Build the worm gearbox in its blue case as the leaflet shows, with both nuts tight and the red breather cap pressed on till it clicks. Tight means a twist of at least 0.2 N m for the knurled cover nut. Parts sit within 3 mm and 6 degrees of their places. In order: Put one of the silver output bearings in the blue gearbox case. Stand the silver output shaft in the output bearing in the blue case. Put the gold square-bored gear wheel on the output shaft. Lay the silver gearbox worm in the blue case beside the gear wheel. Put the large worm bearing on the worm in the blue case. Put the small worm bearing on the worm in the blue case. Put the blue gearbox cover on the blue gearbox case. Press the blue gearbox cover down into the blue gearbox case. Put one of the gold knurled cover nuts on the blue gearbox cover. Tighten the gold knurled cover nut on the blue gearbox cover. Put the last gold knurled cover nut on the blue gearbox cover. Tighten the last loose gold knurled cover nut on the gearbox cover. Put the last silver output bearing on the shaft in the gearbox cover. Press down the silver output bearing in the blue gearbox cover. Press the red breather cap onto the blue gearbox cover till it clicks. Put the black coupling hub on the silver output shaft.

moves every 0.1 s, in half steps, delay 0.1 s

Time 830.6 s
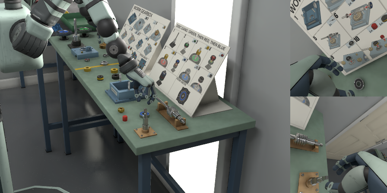C525 R500642551500600500593500463026t513520605i520559606m505559605r492534556e443540588 L443652764500600500433500426044t512489605i520433605m505432605r491466555e364576745

L471504602500482500500
L469502602502482499500
L469502602502482499500
L493504593502484499500
L533506573500490500500
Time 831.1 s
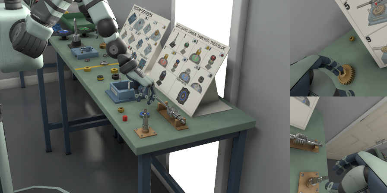C525 R499642552500600500593500463026t513520605i520559606m505559605r492534556e443540588 L437654792500600500446500416044t512489605i520433605m505432605r491466555e365579746

L546508557
L526508554
L503504542
L495498519
L494496502
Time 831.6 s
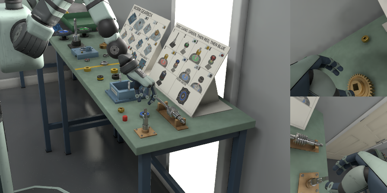C525 R500642552500600500593500463026t513520605i520559606m505559605r492534556e443540588 L443656805500600499447499415044t512489605i520433605m505432605r491466555e377583744

L497498497502500499500
hold
hold
hold
R502518499
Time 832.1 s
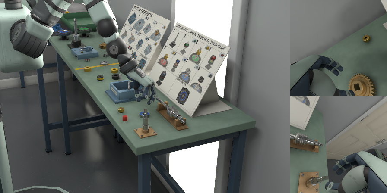C525 R500643552500600500593500463026t513520605i520559606m505559605r492534556e443540588 L443656805500600500447500415044t512489605i520433605m505432605r491466555e377583744

R505536502
R504542500
R502538499
R499536496
R499532496
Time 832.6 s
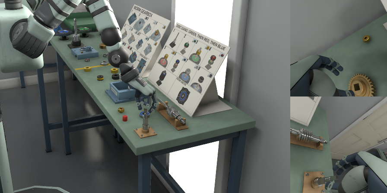C525 R501653552500600500593500463026t513520605i520559606m505559605r492534556e450547587 L443656805500600500447500415044t512489605i520433605m505432605r491466555e377583744

R497520499
hold
hold
Rt500503500i500497500m500499500
Rt500506500i500494500m500495500
Ri500494500
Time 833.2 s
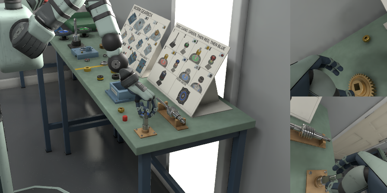C525 R501655552500600500593500463022t513522605i520556606m505557605r492534556e452548587 L443656805500600500447500415044t512489605i520433605m505432605r491466555e377583744

Rt500505500i500493500m500495500
Rt500505500i500493500m500495500
Rt500505500m500495500
Rt500505500m500495500
Rt500501499i500498499m500499500
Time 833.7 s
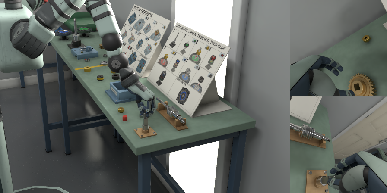C525 R501655552500600500593500463007t513530605i520547606m505550606r492534556e452548587 L443656805500600500447500415044t512489605i520433605m505432605r491466555e377583744

Rt500505498i499496499m500498499r500500499
Rt500507497i499496498m500497498r500500497
hold
Ri500498499m500496498
Rt499502500i500500501r500500498
Rr500500498
Rr500500498
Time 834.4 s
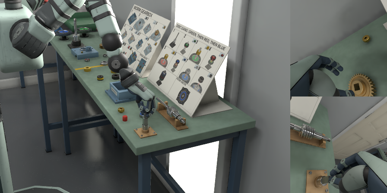C525 R501655552500600500593500463003t513531604i519543605m506551605r492534552e452548587 L443656805500600500447500415044t512489605i520433605m505432605r491466555e377583744

R499494498m500497499r500501498
R499466498r500501499
R498436501500498500500i500499500
R493430516500490500500t500503499i500501500
R487442533500480500500t500502499
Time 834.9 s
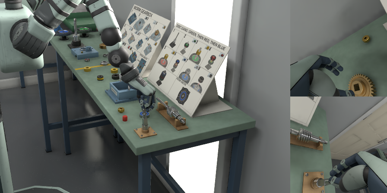C525 R501646553500600500594500465000t513533604i519543605m506548604r492535550e444542588 L443656804500600500447500415044t512489605i520433605m505432605r491466555e377583744

R485462549500472500500t500499501i501503500m500499501r500499505
R483480556500466500500
R489494537501478502500
R495498510
R499500498502498499500
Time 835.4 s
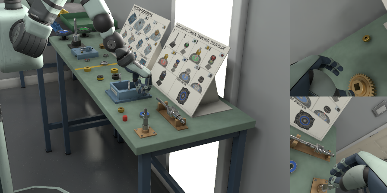C525 R497639564500600499599500486002t512532605i520546605m506547605r492534555e437537590 L443656805500600500447500415044t512489605i520433605m505432605r491466555e377583744

hold
hold
R502504489500506500500i500501500
R503508480500510500500t500496500i500504500m500504500
R505512474500512500500t500493500i500508500m500507500
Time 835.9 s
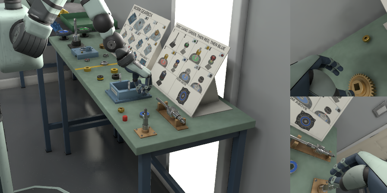C525 R498640563500600500599500484002t512532605i520547605m506547605r492534555e439538589 L443656805500600500447500415044t512489605i520433605m505432605r491466555e377583744

R505512474500512500500t500490500i500510500m500510500
R505512474500514500500t500491500i500509500m500508500
R505510474500514500500
R503510475500512500500
R503510475500512500500m500501500
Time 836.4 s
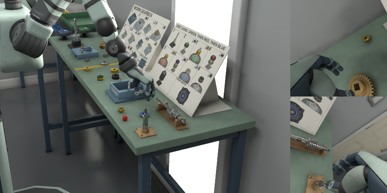C525 R500643556500600500596500472025t512521605i520558605m506558605r492534555e443540588 L443656805500600500447500415044t512489605i520433605m505432605r491466555e377583744

R505510474499512498500
R504510477500512500500
R501506487500508500500
R500502494
hold
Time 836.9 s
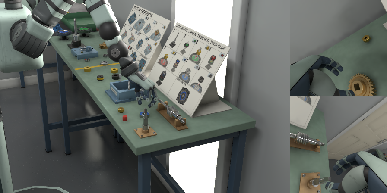C525 R501645552500600500593500463026t512520605i520559605m506558605r492534555e445542587 L443656805500600500447500415044t512489605i520433605m505432605r491466555e377583744

hold
R499514498
R499528496
R499532496
R499530496
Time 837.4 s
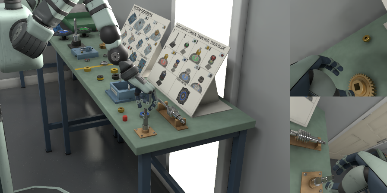C525 R501650551500600500593500463026t512520605i520559605m506558605r492534555e449545586 L443656805500600500447500415044t512489605i520433605m505432605r491466555e377583744

R497528499
R497526499
R497516499
hold
hold
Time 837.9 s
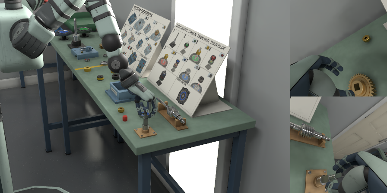C525 R501656552500600500593500463026t512520605i520559605m506558605r492534555e452548586 L443656805500600500447500415044t512489605i520433605m505432605r491466555e377583744

Rt500503500i500499500m500498500
Rt500506500i500496500m500495500
hold
Rt500505500i500496500m500495500
Rt500505500i500496500m500495500
Rt500505500i500496500m500495500
Rt500505500i500496500m500495500
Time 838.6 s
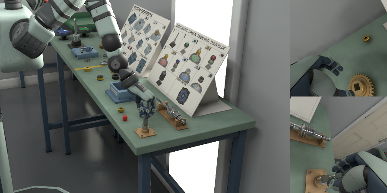C525 R501656552500600500593500463011t512528605i520553605m506551605r492534555e452548586 L443656805500600500447500415044t512489605i520433605m505432605r491466555e377583744

Ri500496500m500499500
Rt500500499i500496500
Rt500505498i499499499m499497498
Rt501508497i499499499m499494498r500500498
Rt501507498i499500499m500495498
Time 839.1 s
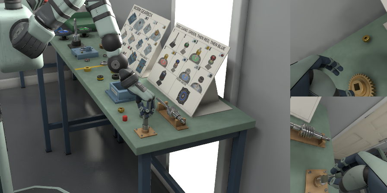C525 R501656552500600500593500463006t513530604i520548605m505550605r492534555e452548586 L443656805500600500447500415044t512489605i520433605m505432605r491466555e377583744

Rt500505499m500496499r500500497
R499498496
R499490496r500500498
R499480498r500501498
R499470498
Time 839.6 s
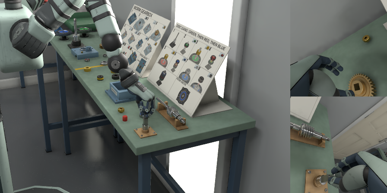C525 R501654551500600500593500463006t513531605i519549604m505550606r492534551e451547586 L443656805500600500447500415044t512489605i520433605m505432605r491466555e377583744

R498460501
R495446509500496500500t499505498i500499500m500496498
R493436520500488500500t499506498r500500499
R487452537500476500500i500498500m500495498
R482474554500466500500r500501498
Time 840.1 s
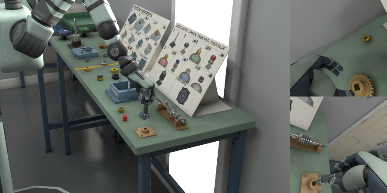C525 R500641555500600499595499469006t513531604i519549605m505550606r492535550e440539588 L443656805500600500447500415044t512489605i520433605m505432605r491466555e377583744

R482486565503462501500
R481488567503462501500
R479488566500462500500
R478488564500462500500
R481488566502462499500e483494511
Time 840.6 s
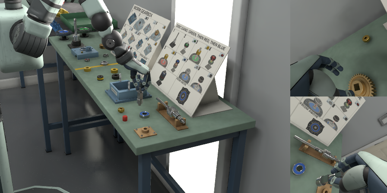C525 R495638573500600499600500504005t513531604i520549605m505549606r492536548e433534590 L443656805500600500447500415044t512489605i520433605m505432605r491466555e377583744

R481488566502462499500
R481488566501462502500
R480486564501462502500
R480486564502462499500
R480488564502462499500
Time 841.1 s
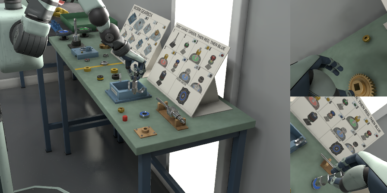C525 R490635591500600499592500539005t513531604i520549605m505549606r492536548e428532592 L443656805500600500447500415044t512489605i520433605m505432605r491466555e377583744

R480490564501462502500
R481492566501462502500
R482494565502462499500
R482496565502462499500
R480498564502462499500
